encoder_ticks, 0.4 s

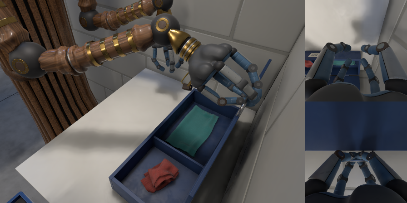R joints -2 22 -30 91 -32 -54 -1, 889 -6 360, 93 -4 -35, 28 69 66, 0, tips 0 -9 177, 7 3 177, 1 10 175, -8 -1 176. L joints 32 -8 -25 123 -1 -104 -55, 515 263 173, 21 -1 -98, -66 74 -15, 49, tips 0 34 179, 35 0 179, 0 -35 179, -35 0 179. Torso joints 601. Base. Camera 879 -431 667, -40 61 -68, 83 56 1
2027,2303,1705,3083,1684,1430,2036,0,0,-9,177,7,3,177,1,10,175,-8,-1,176,2410,1952,1761,3452,2032,868,1418,49,0,34,179,35,0,179,0,-35,179,-35,0,179,601,0,0,2048

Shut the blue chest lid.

2024,2235,1700,3213,1722,1314,1968,0,0,4,169,-14,0,162,0,-8,164,10,0,163,2410,1951,1761,3452,2032,868,1418,49,0,34,179,35,0,179,0,-35,179,-35,0,179,601,0,0,2048
